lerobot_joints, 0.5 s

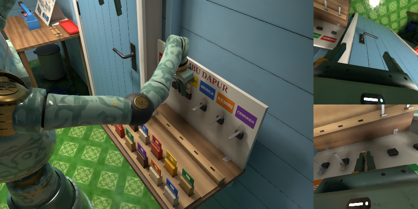R joints 76 21 -57 64 94 -116 72, 630 -193 189, 20 0 -98, 0 100 0, 9. L joints 131 25 -104 79 150 -122 102, 522 164 445, 18 14 -97, -16 98 11, 110. Torso joints 380. Base. Camera 98 -777 780, 44 63 -64, 82 -57 0
{"right_j1.pos": 76.1, "right_j2.pos": 21.2, "right_j3.pos": -57.4, "right_j4.pos": 64.3, "right_j5.pos": 94.4, "right_j6.pos": -115.7, "right_j7.pos": 72.0, "right_grip.pos": 8, "left_j1.pos": 131.3, "left_j2.pos": 24.6, "left_j3.pos": -103.5, "left_j4.pos": 79.2, "left_j5.pos": 150.4, "left_j6.pos": -122.2, "left_j7.pos": 101.9, "left_grip.pos": 100, "t1.pos": 380.5, "forward.pos": 0.0, "left.pos": 0.0, "turn_left.pos": 0.0}

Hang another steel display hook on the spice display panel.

{"right_j1.pos": 74.9, "right_j2.pos": 21.2, "right_j3.pos": -57.5, "right_j4.pos": 64.2, "right_j5.pos": 92.8, "right_j6.pos": -113.9, "right_j7.pos": 71.0, "right_grip.pos": 0, "left_j1.pos": 131.3, "left_j2.pos": 24.6, "left_j3.pos": -103.5, "left_j4.pos": 79.3, "left_j5.pos": 150.4, "left_j6.pos": -122.2, "left_j7.pos": 101.9, "left_grip.pos": 100, "t1.pos": 380.5, "forward.pos": 0.2, "left.pos": 0.0, "turn_left.pos": 0.0}
